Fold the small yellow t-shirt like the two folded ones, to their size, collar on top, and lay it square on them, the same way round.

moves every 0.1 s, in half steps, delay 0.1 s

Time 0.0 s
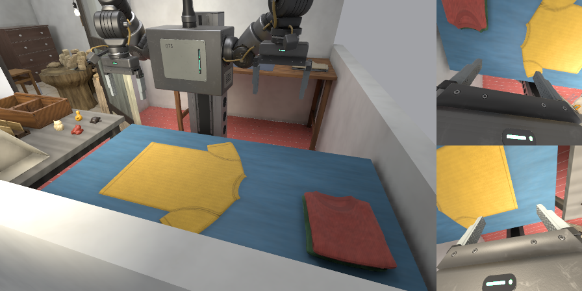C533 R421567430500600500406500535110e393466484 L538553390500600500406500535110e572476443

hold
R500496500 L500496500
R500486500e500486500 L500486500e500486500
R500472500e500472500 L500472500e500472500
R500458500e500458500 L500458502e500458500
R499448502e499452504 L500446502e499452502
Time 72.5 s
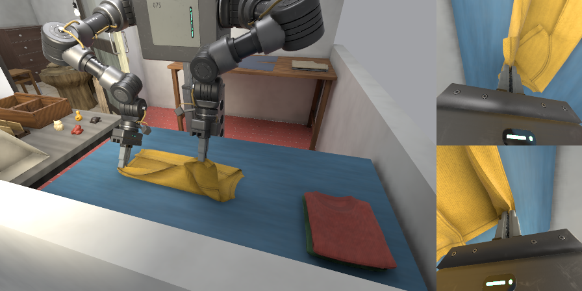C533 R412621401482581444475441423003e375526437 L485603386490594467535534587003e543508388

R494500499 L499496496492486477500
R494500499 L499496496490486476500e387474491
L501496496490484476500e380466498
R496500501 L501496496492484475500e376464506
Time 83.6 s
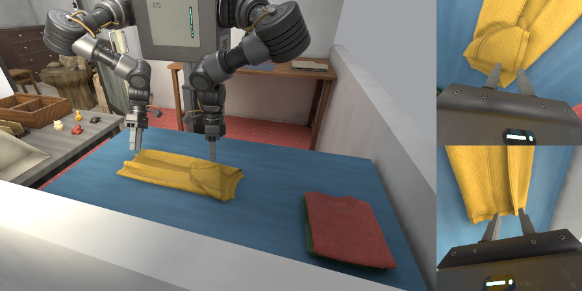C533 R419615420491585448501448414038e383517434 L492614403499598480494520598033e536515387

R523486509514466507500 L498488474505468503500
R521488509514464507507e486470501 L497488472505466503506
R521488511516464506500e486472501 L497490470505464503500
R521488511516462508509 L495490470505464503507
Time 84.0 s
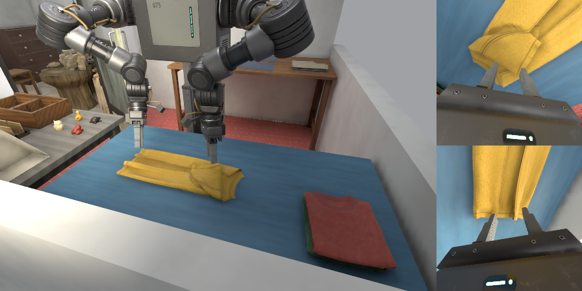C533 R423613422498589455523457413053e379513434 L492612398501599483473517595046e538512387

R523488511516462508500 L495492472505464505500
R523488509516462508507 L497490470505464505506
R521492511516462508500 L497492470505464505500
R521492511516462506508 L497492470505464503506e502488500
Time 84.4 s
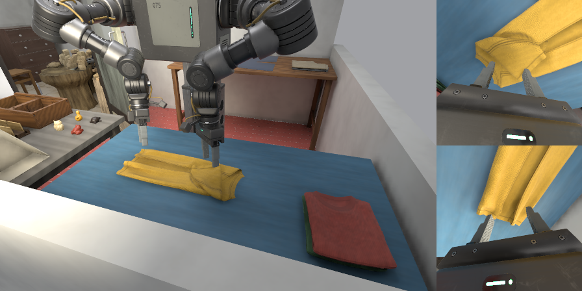C533 R427611424503594465546468417069e378508434 L491610393502599487450513586059e539510388

R521492511516462506500 L495494470507464502500
R519494510516464508508 L495494470507464502507
R521494511515464509500 L495496472505464503500
R521494511515464509507 L497496472505466503505
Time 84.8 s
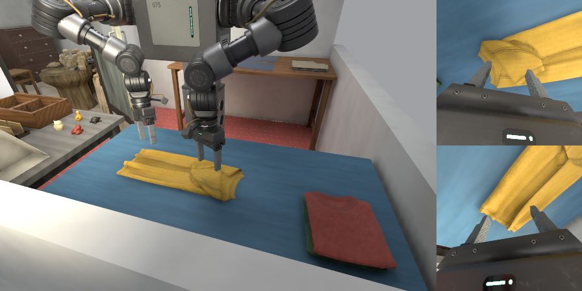C533 R431609426505597477567479429085e378505434 L490609387503600491431508572072e540509388

R521496509514464507500e523486494 L497498472505466505500
R517498510516466506506e526482496 L496498474505468505506
R515498509514468507500e526488496 L496498474505468503500
R517498510514468507506e524492496 L496498476505470503504
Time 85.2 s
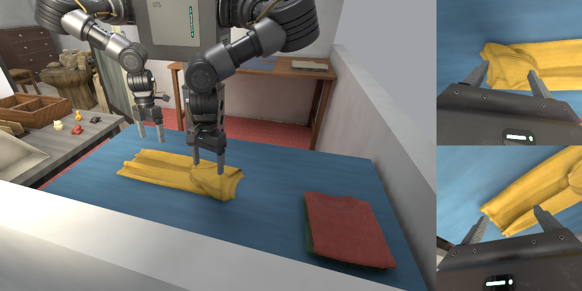C533 R435609428504599487583489445098e383503433 L490609382502600495417504555083e541509388

R516498508512470505500e524494496 L496498476505472503500
R515502509512472505506e524496496 L497502478503474503505
R512502507512474505500e520506497 L495502479502474501500
R510502508510476506500e514522499 L495502481502476501500
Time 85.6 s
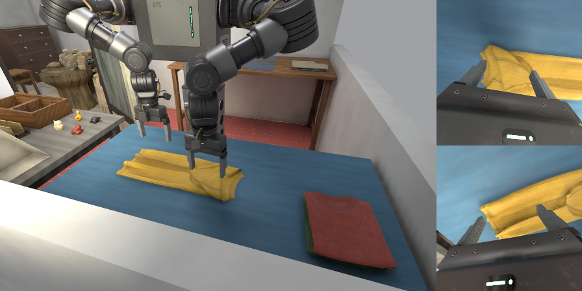C533 R438609429502600496592496461110e388501432 L489609377500600498408501539092e541510388

R507502504e506518499 L497502488502484501500
R502500501502494501500e502508500
Re500500500
hold
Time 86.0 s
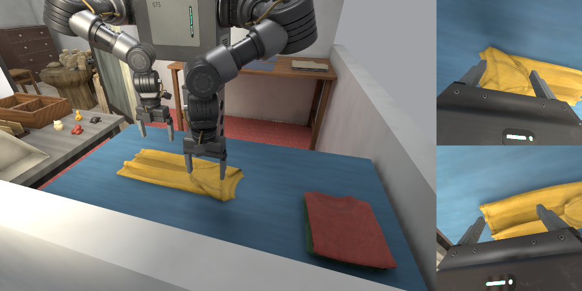C533 R439609430500600500595500470110e389504432 L488609375500600500405500530092e540510388

hold
hold
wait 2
R499500502 L496500501500502500500 B501500501
R497500505 L494500501 B501500504
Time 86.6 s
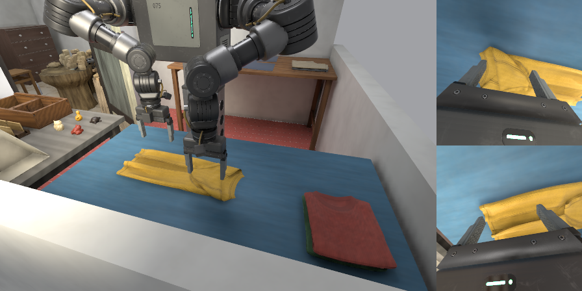C533 R439609430500600500595500470110e389504432 L488609375500600500405500530092e540511388

R495500505500502500500 L493500504 B502500508
R495500505 L495500503 B502500511
R496500507500502500500 L491500504500502500500 B503500514
R494500510500504500500 L486500503500504500500 B503500516
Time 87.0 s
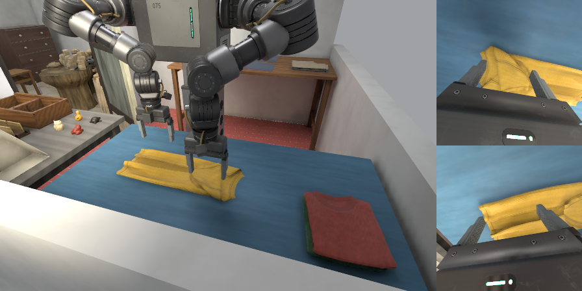C533 R440609429500600500596500470110e390504430 L490609375500600500404500529092e541511388

R489500513 L481500505500506500500 B504500517
R485500514500506500500 L474500504500506500500 B504500517
R481500513500506500500 L470498503500506500500 B504500517
R481500513500506500500 L467498502500506500500e468494494 B503500517
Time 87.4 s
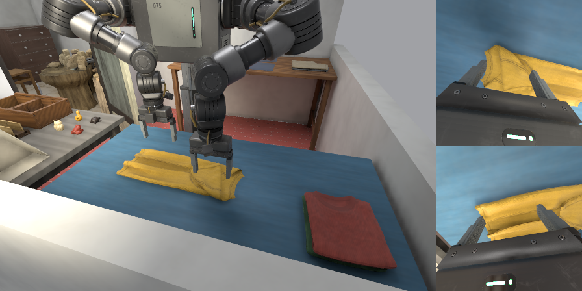C533 R442609429500600500596500473110e392504425 L493609376500600500404500528092e544511390

R482500513500506500500 L469498501500506500500 B503500515
R484500512500506500500 L471500499500506500500 B503500513
R484500510500506500500 L473502500500506500500 B502500511
R483498506500506500500 L475500498500506500500 B501500509
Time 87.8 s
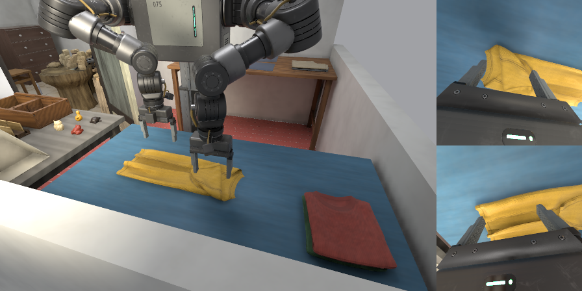C533 R442609429500600500596500473110e392504421 L493609376500600500404500527092e544510391

R485498508 L477498499
R489498505500504500500 L481498498500504500500
R491500504 L483500498
R492500502500504500500 L487500497
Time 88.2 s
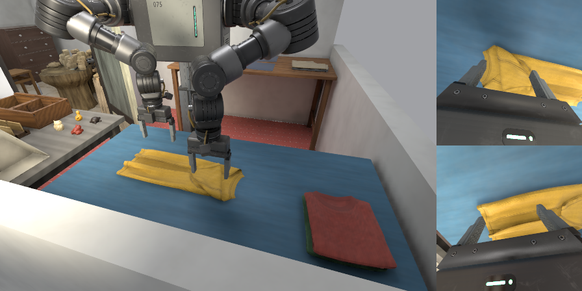C533 R440609429500600500596500472110e391504419 L491609375500600500404500529092e542511391

R494500501 L491500498500502500500
hold
hold
R500500502
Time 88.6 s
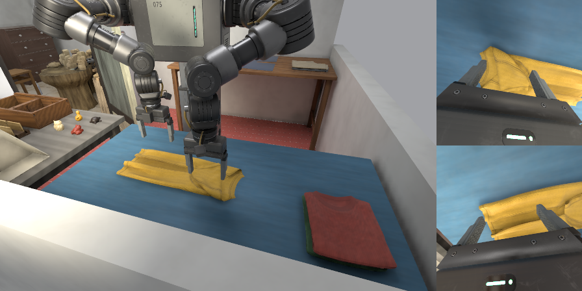C533 R439609430500600500595500470110e390504420 L489609375500600500405500530092e540511391

hold
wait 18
R498500500 L496500499 B500500502
R496500501 L494500499 B500500505
R494500501500502500500 L492500500500502500500 B500500508
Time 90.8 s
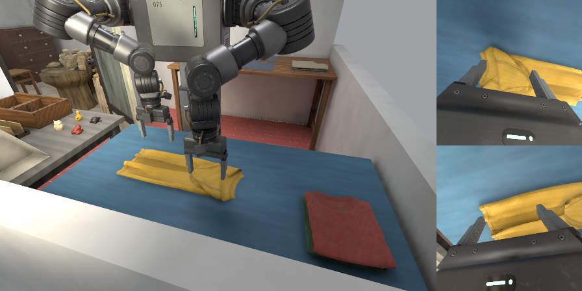C533 R439609430500600500595500470110e390504420 L489609375500600500405500530092e540511391

R495500503 L492500500 B500500511
R493500504500504500500 L487500497500504500500 B500500514
R489500505500504500500 L481500496500504500500 B500500517
R484500504500506500500 L474498496500506500500 B500500519
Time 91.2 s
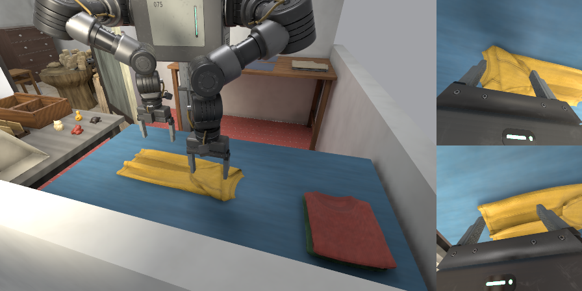C533 R441609430500600500596500471110e392504417 L491609375500600500404500529092e542511393

R481500507500506500500 L470498497500506500500 B500500521
R477500508500508500500 L464498494500506500500 B500500522
R475500508500508500500 L461500493500508500500 B500500523
R473500507500508500500 L457500492500510500500 B500500524
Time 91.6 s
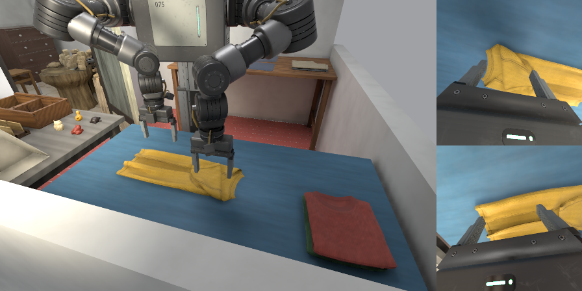C533 R442609429500600500596500473110e395505413 L494609376500600500404500527092e543511396

R471500509500508500500 L455500492500510500500 B500500524
R471500509500510500500 L453500493500510500500 B500500524
R469500510500510500500 L451500493500510500500 B500500524
R469500508500510500500 L453500491500510500500 B500500523
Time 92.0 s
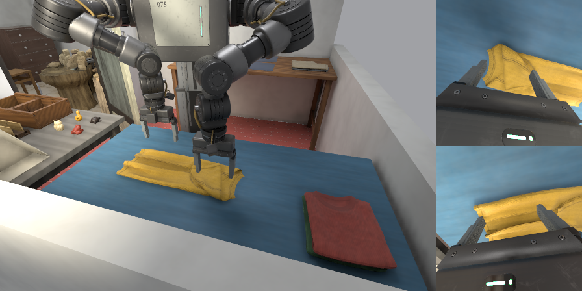C533 R443609429501600500597499474110e397505409 L495609376500600500404500526092e543512400

R471500509500510500500 L453500491498508500500e451498493 B500500521
R471500509500510500500 L453500491498508500500e453496495 B500500520
R473498509500508500500 L455498492500508500500e454494497 B500500518
R475498506500508500500 L459498492500508500500 B500500516
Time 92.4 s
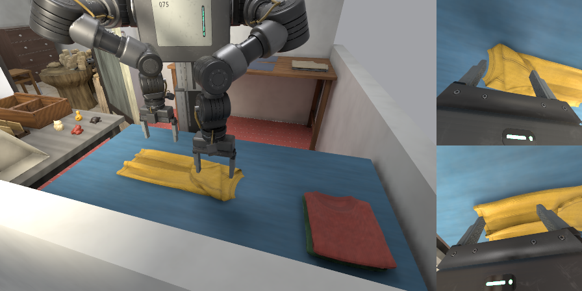C533 R443609429501600499596499474110e398505405 L495609376500600500403500526092e541512404

R477498508500508500500 L463498493500508500500 B500500513
R479502507500508502500 L468502495500508500500 B500500510
R481500505 L472500495500506500500 B500500507
R484500504500504500500 L476500496500504500500
